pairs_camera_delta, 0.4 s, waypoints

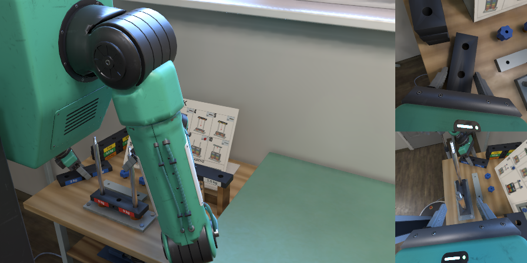R -186 85 1258, -55 52 65, 49 -43 76, 74. L -431 152 1597, 43 63 64, 52 41 -75, 66. Base. Camera 920, -1 -87 -48

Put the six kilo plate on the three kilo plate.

R: position x=+0 y=+0 z=+1 rotation rx=+0.4 ry=-0.3 rz=+0.2 | L: position x=-1 y=-12 z=-7 rotation rx=+0.1 ry=+0.0 rz=+0.0 grip=+8 | base forward=+0 left=+0 turn_left=+0.0
